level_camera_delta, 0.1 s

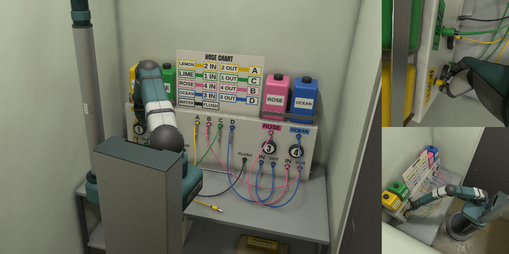R -271 823 1753, -50 37 78, 43 89 -14, 0, tips 14 38 123, 15 61 125, 7 44 67. Base. Camera 1072, 0 45 89, 100 -1 0

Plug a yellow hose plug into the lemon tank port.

R506499511501500500500t507534481i508463479m500500498 B500500500
